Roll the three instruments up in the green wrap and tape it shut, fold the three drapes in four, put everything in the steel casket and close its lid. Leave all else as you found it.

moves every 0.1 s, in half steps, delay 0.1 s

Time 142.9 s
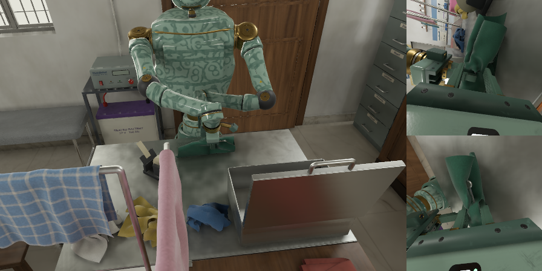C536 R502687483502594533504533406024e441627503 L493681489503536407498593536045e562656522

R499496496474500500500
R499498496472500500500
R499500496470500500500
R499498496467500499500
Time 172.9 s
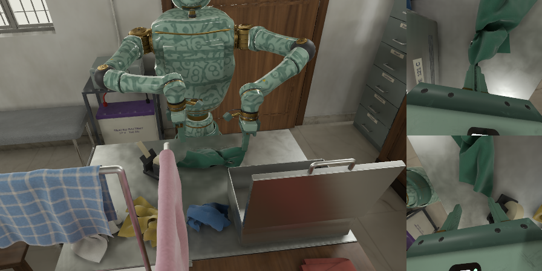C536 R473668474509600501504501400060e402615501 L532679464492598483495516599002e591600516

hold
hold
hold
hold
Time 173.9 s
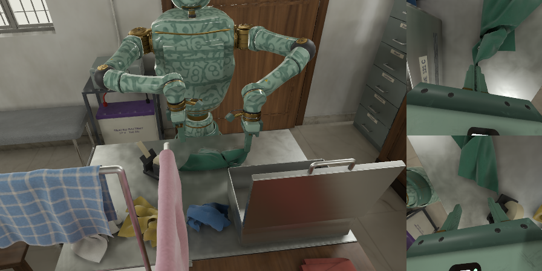C536 R473668474509600501504501400060e402615501 L534678462492598482495518598002e591601517

L526502482
L526502482498500500500
L526500482
L526498482498500498500
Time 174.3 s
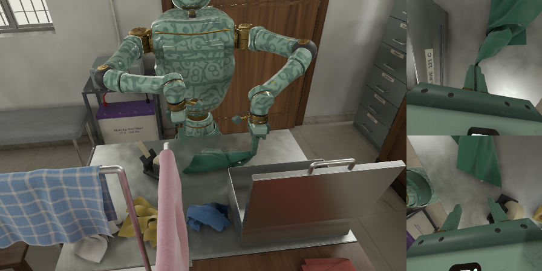C536 R473668474509600501504501400060e402615501 L540678458492598481496519598002e593602518

L526500482498500498500
L524500484
L524500484498500500500
L524500484
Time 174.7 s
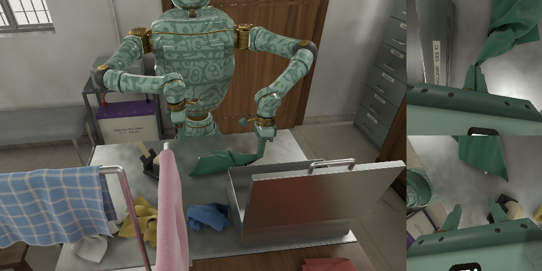C536 R473668474509600501504501400060e402615501 L545679454492598480496520598002e594603519

L515500490498500500500
hold
hold
hold
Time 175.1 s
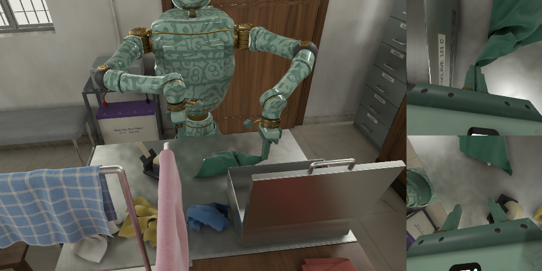C536 R473668474509600501504501400060e402615501 L549679451492597479496521598002e594604519

hold
hold
R535498503498500502510
R567496504499500506520
R581496504499500506500
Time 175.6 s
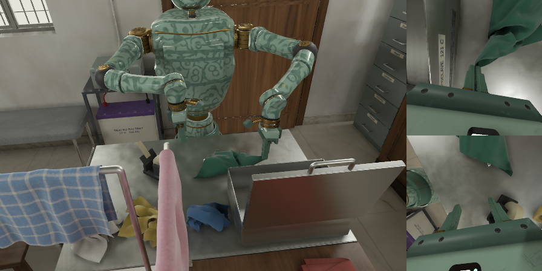C536 R473668474509600501504501400062e404615500 L549679451492597479496521598002e594604519

R579496503499500506510
R577496503499500506500
R579494505499500504510
R579496505499500504500
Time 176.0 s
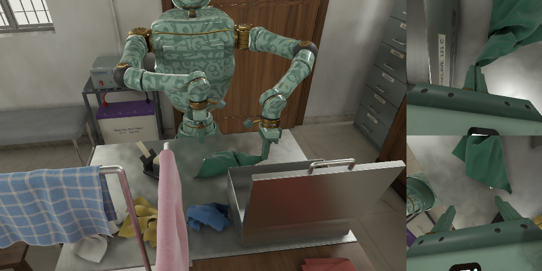C536 R493668474503600501504501400090e423612498 L549679451492597479496521598002e594604519

R574496506499500504500
R545498504498500502500
R516498502
hold
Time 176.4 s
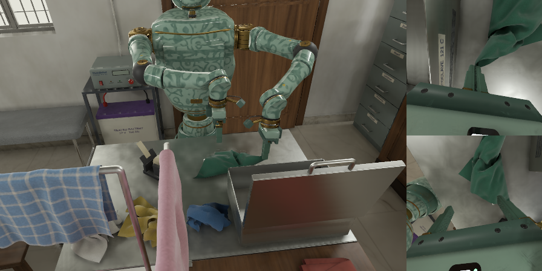C536 R507667475499600501504501400100e440611499 L549679451492597479496521598002e594604519

hold
R503528504500500500477
R503560506500500500460
R503572508498500500468
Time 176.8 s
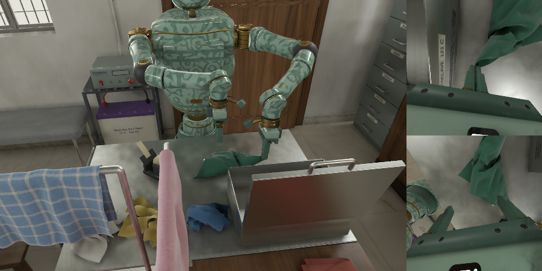C536 R508668475500600500504500400100e440612500 L549679451492597479496521598002e594604519

R505568507498500498472
R505568507
R503566506
R503548506
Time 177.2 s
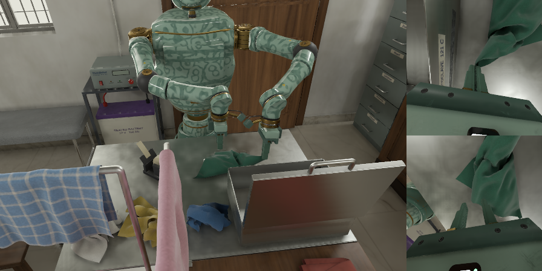C536 R509685476500600500504500400032e442622502 L549679451492597479496521598002e594604519

R503528504
R500518500
R498520500
R500520500
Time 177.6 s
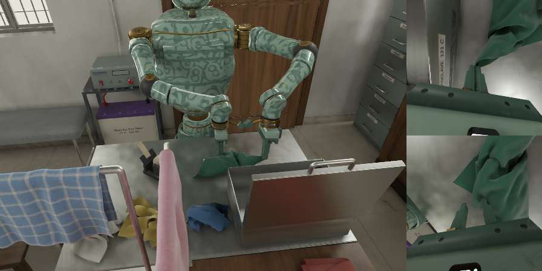C536 R509693477500600500504500400032e443627503 L549679451492597479496521598002e594604519

R500516500
R500510502
hold
hold
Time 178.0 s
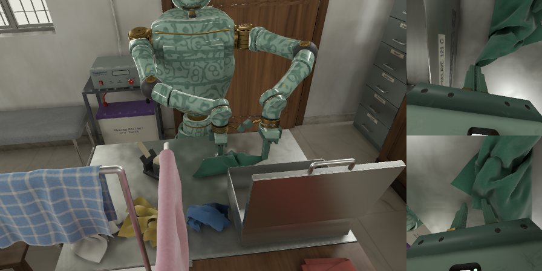C536 R509697477500600499504499400032e443629504 L549679451492597479496521598002e594604519

hold
hold
R498500500500500500495
hold
hold
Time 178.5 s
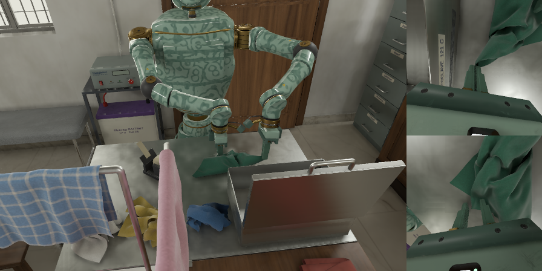C536 R509697477500600499504499400027e443629504 L549679451492597479496521598002e594604519

R500500502
R500500502500500500494
hold
hold
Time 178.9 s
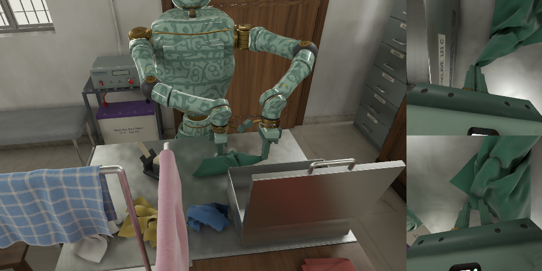C536 R509697477500600499504499400021e443629504 L549679451492597479496521598002e594604519

hold
R500500502502500500495
hold
R500500500500500500497
hold
